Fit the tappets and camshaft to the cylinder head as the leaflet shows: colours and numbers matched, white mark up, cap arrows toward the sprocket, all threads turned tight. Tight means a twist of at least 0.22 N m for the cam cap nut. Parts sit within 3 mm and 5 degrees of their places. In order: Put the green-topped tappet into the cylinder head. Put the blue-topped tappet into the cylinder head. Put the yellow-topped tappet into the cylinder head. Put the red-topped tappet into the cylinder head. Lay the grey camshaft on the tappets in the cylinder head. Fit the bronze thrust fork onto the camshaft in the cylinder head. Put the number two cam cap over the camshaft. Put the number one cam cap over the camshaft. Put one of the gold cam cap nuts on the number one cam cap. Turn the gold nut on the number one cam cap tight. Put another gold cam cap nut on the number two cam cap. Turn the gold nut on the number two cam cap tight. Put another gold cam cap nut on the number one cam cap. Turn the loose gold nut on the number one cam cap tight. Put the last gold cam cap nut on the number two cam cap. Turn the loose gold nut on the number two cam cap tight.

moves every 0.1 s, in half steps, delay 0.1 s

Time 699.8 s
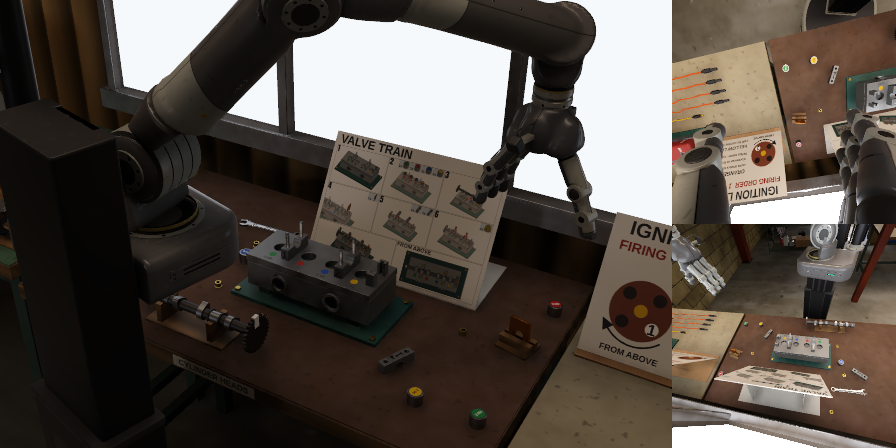C531 R579669549500600500431500572152t500408676i530590678m500590678r470590678e487575523

hold
B500500503
B500500510
B500500520
B500500531
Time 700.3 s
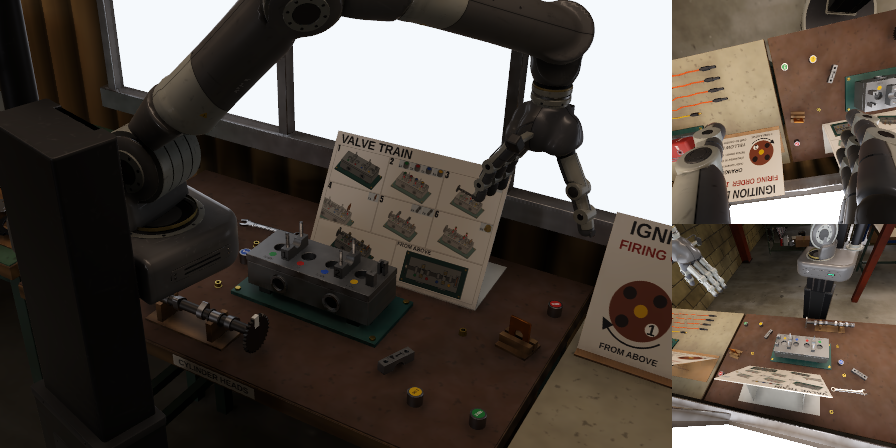C531 R578669556500600500428500569152t500408676i530590678m500590678r470590678e487575525

R499500504 B500500540
B500500548
B500500556
B500500563
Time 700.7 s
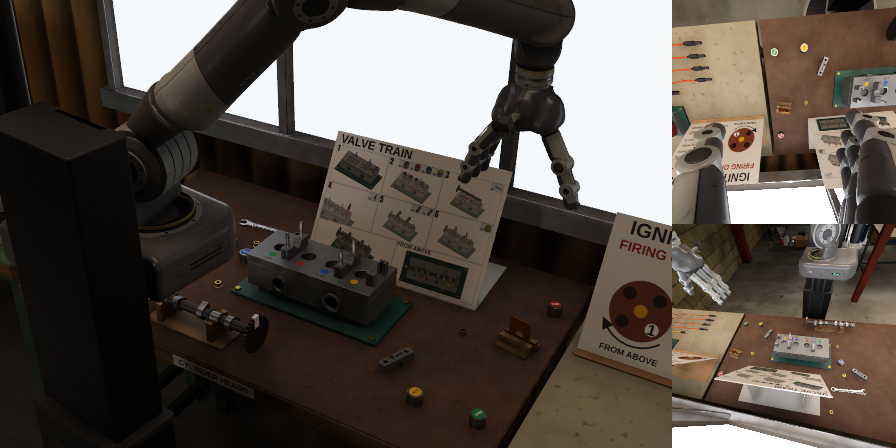C531 R574669577500600500419500559152t500408676i530590678m500590678r470590678e488575536

R499500502 B500500569
B500500574
B500500577
B500500579
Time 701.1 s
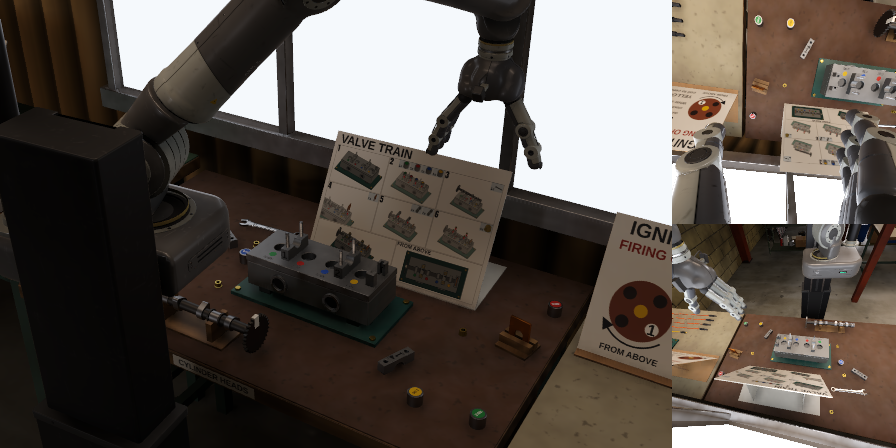C531 R562669612500600500408500540152t500408676i530590678m500590678r470590678e487575552

B500500580
B500500579
B500500577
B500500574
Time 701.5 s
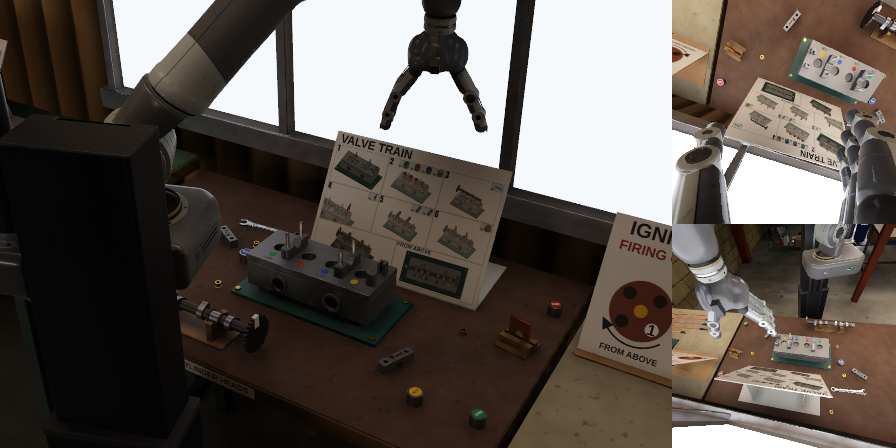C531 R540669645500600500401500516152t500408676i530590678m500590678r470590678e482575568

B500500570
B500500564
B500500557
B500500549
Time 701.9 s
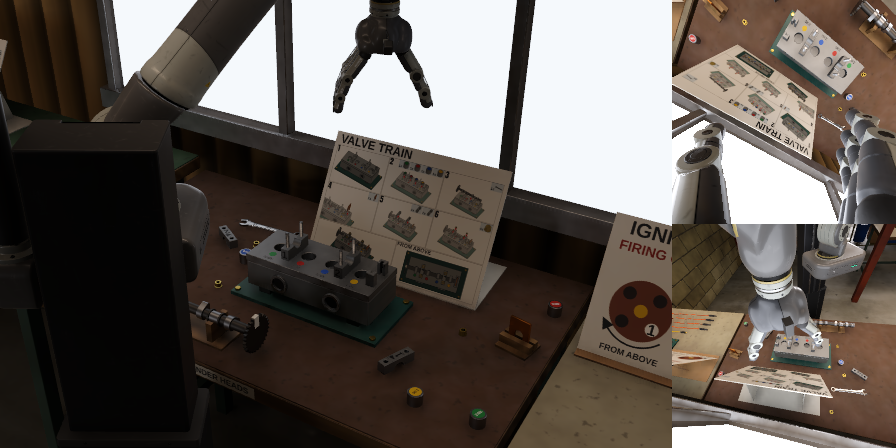C531 R516669667500600500400500497152t500408676i530590678m500590678r470590678e474575581

R501498498 B500500541
B500500532
R501500498 B500500523
B500500513
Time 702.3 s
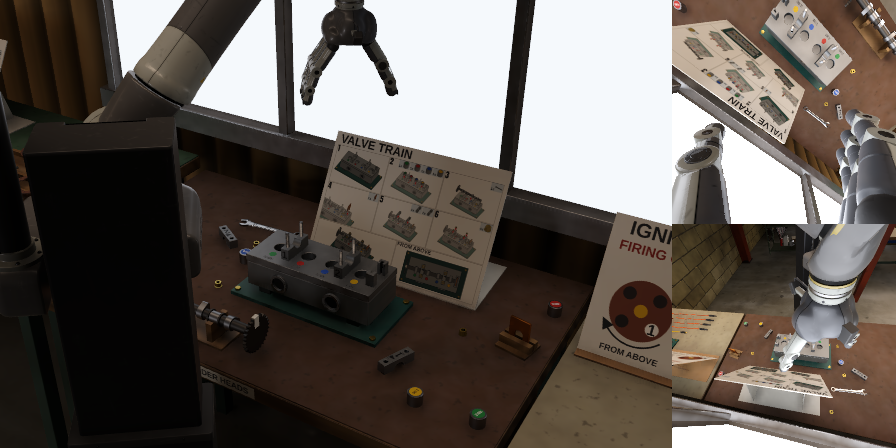C531 R502669676500600500401500486152t500408676i530590678m500590678r470590678e470575587

R504500498 B497500504
B488500499
B476500499
B463500499
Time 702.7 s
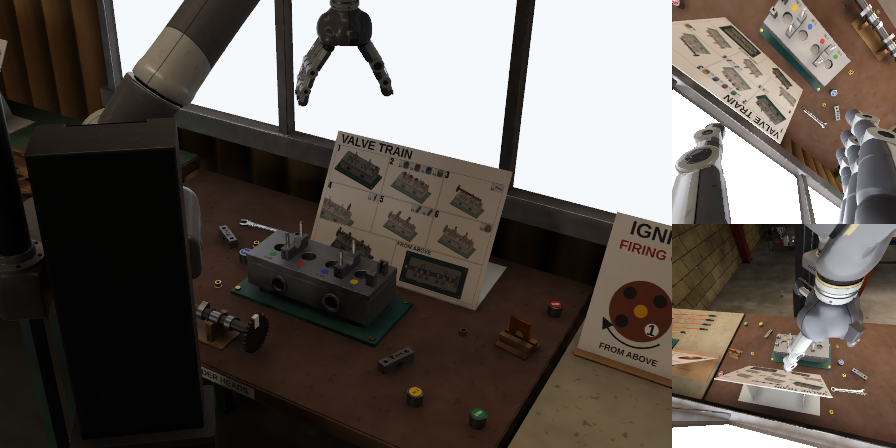C531 R503669670500600500401500486152t500408676i530590678m500590678r470590678e470575582

B452500499
B444500499
B440500500
B440500500
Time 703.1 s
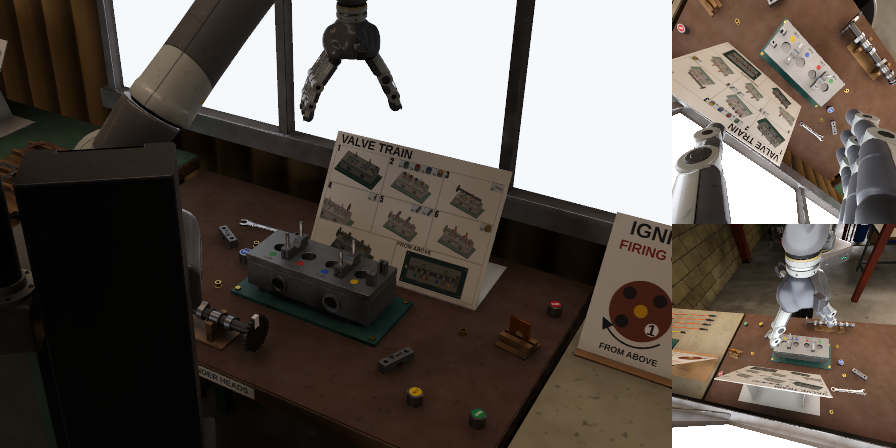C531 R506669648500600500401500486152t500408676i530590678m500590678r470590678e474575558

B443500500
B449500500
B459500500
B471500499
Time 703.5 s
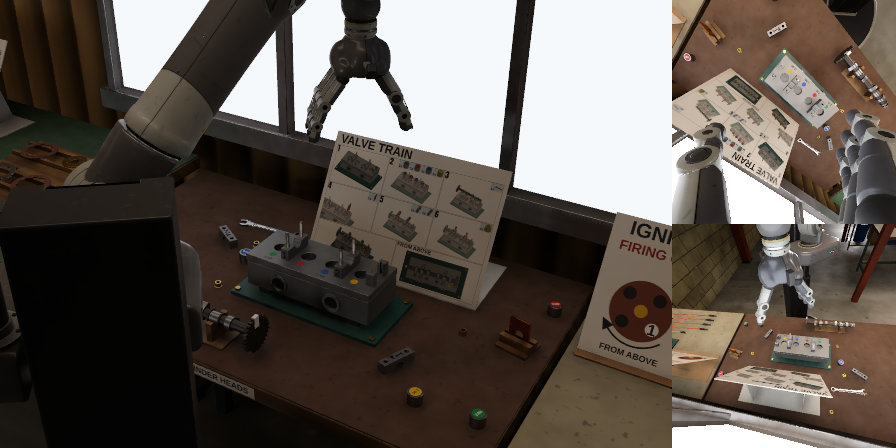C531 R510669626500600500401500486152t500408676i530590678m500590678r470590678e477575536

B484500499
B495500495
B500500481
B501500463
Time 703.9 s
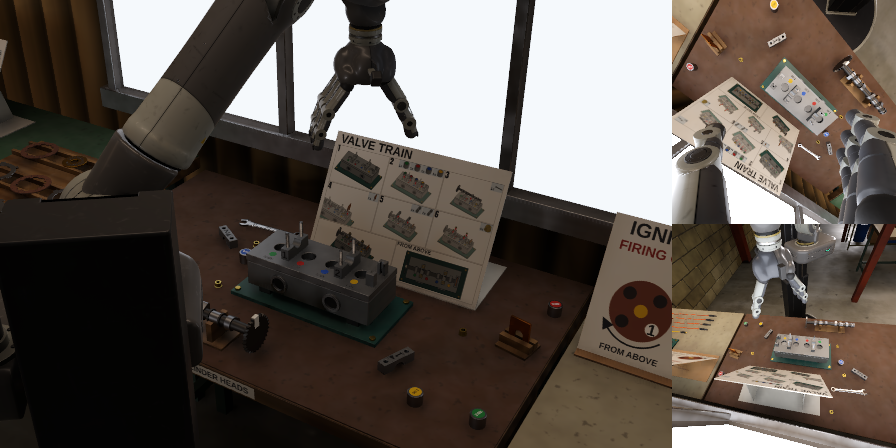C531 R513669620500600500401500488152t500408676i530590678m500590678r470590678e479575531

R505500496 B500500451
B500500451
B500500460
B501500477
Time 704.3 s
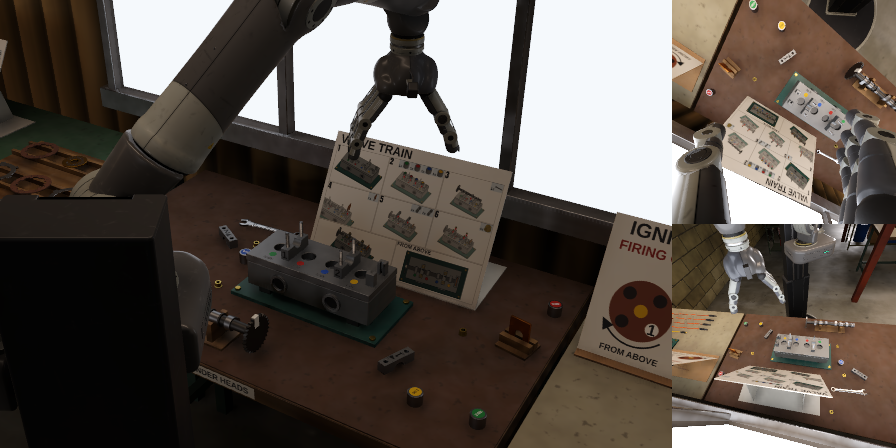C531 R532669606500600500400500502152t500408676i530590678m500590678r470590678e485575523

B501500491
R496500502 B502500491
B505500482
R501500498 B508500472
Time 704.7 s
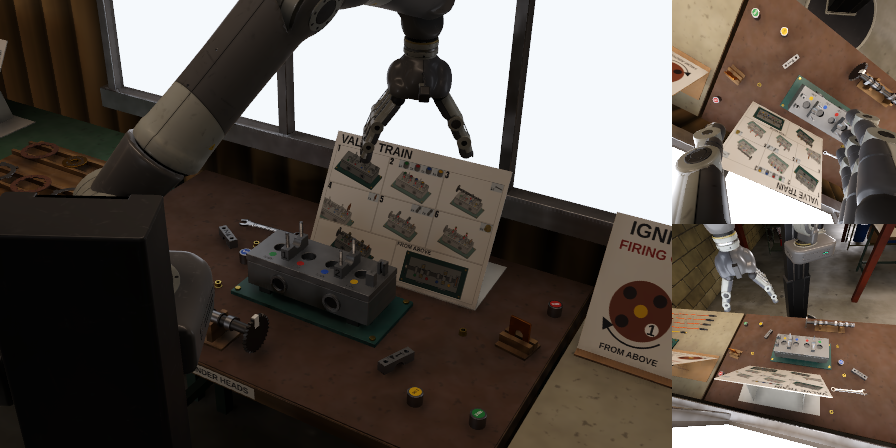C531 R537669602500600500400500507152t500408676i530590678m500590678r470590678e486575521

R503500499 B510500463
B512500455
B514500447
R501500498 B516499440
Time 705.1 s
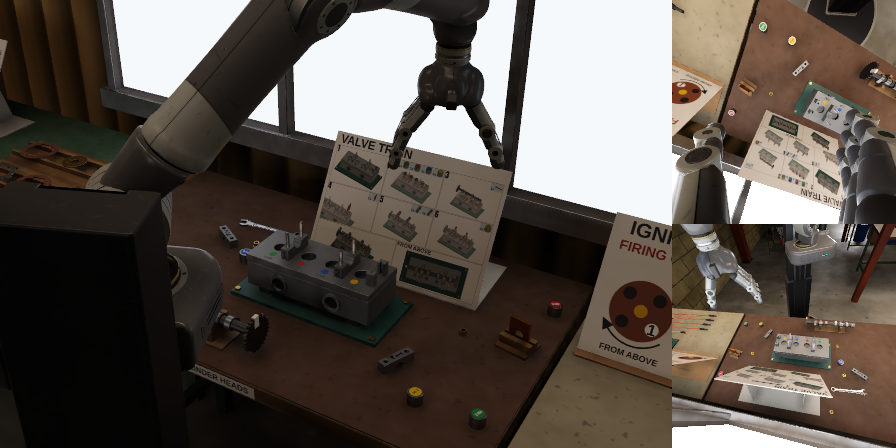C531 R552669592500600500402500519152t500408676i530590678m500590678r470590678e491575518

B518499433
B519499429
R500500500 B520499426
R501500498 B521499422
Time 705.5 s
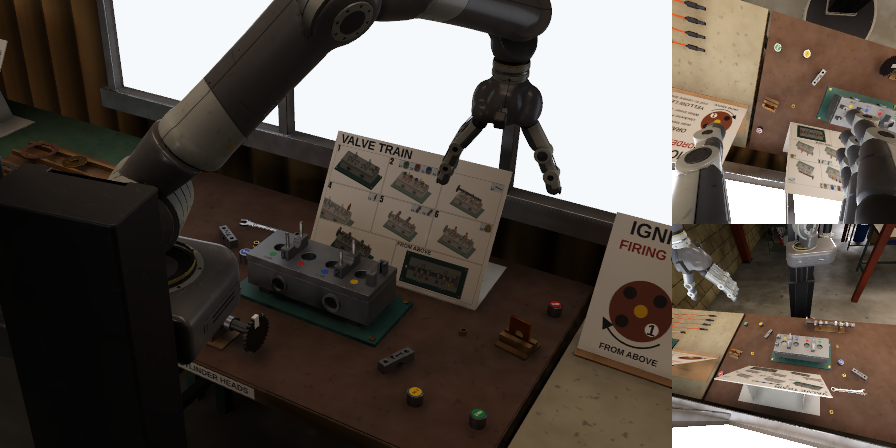C531 R573669570500600500408500540152t500408676i530590678m500590678r470590678e498575511

B521498420
B521498419
B521498420
B521498422
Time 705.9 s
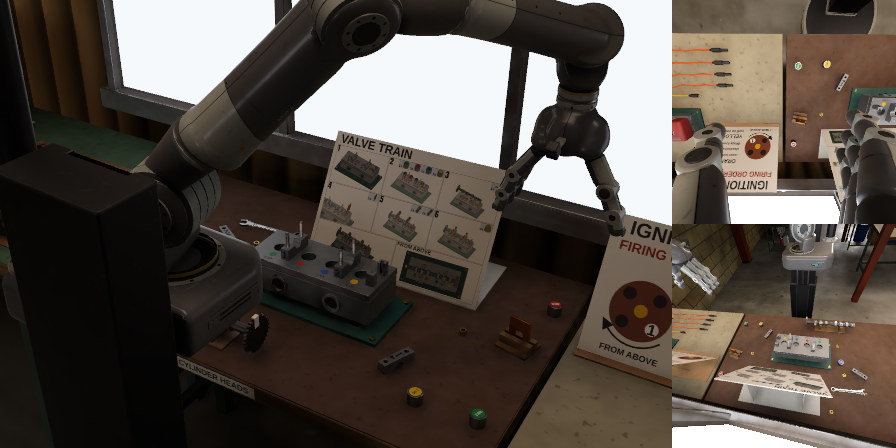C531 R591669540500600500421500561152t500408676i530590678m500590678r470590678e504575501

B521498424
B520499428
B518499433
B516499438
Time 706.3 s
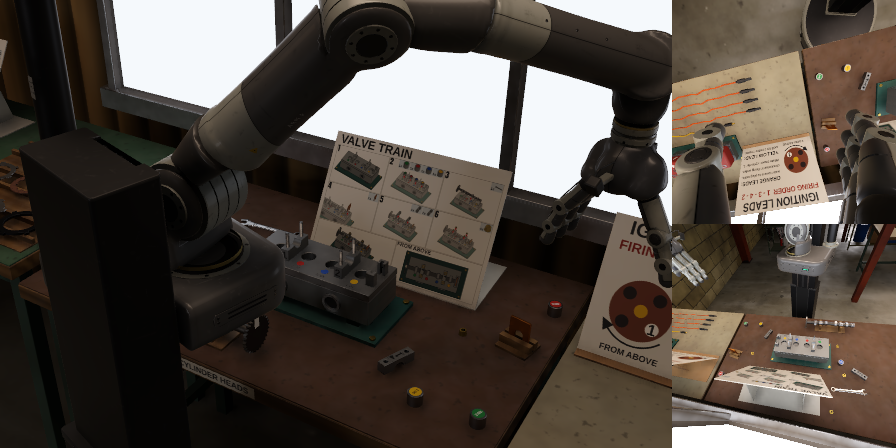C531 R601669507500600500438500579152t500408676i530590678m500590678r470590678e507575491

B515499444
R499500502 B513499452
B511499460
B508499469
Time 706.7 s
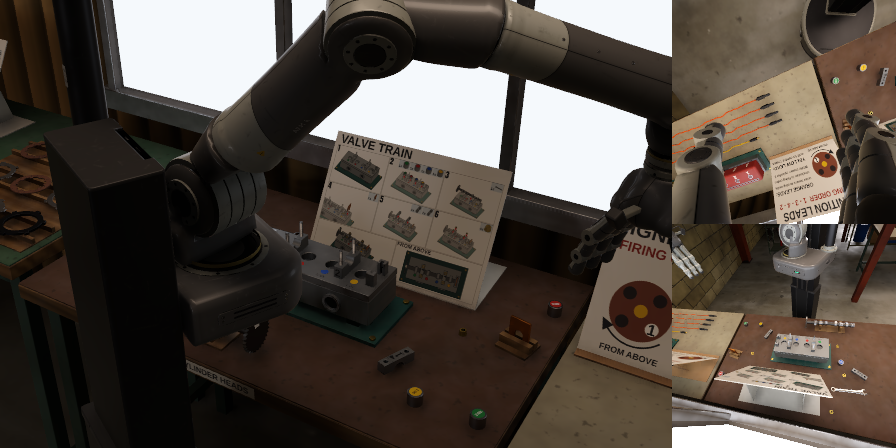C531 R603669489500600500449500586152t500408676i530590678m500590678r470590678e508575485

R499498502 B506500478
B504500487
R501500503
R501500503
